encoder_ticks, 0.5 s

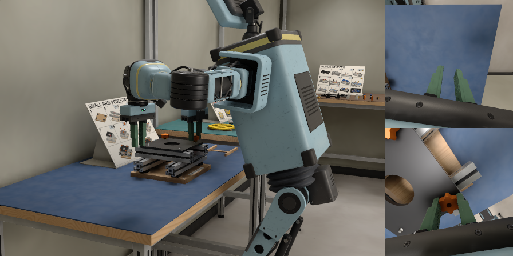R joints 104 28 -96 126 -98 85 122, 330 -76 141, -1 0 -100, -40 -92 0, 30. L joints 114 94 -92 134 92 -93 26, 301 415 212, 0 0 -100, 23 97 0, 22. Torso joints 467. Base. Camera -474 1698 525, 41 -89 -17, -91 -42 1
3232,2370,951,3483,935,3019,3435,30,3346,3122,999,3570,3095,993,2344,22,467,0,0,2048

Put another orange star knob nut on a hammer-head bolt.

3228,2374,964,3489,937,3028,3699,0,3346,3122,999,3570,3095,993,2344,22,467,0,0,2048
